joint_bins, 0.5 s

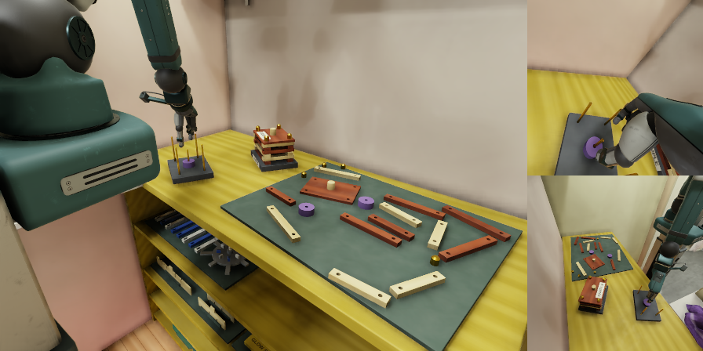R joints -32 44 116 -17 10, 503 306 113, -4 10 -99, 91 41 0, 34, tips 15 13 124, 15 80 125, 6 44 74. Torso joints 756. Base. Camera -106 -461 424, 72 55 -42, 60 -80 -1

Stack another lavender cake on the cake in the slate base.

153 99 162 122 116 98 128 126 128 128 129 128 128 128 128 128 128 128 128
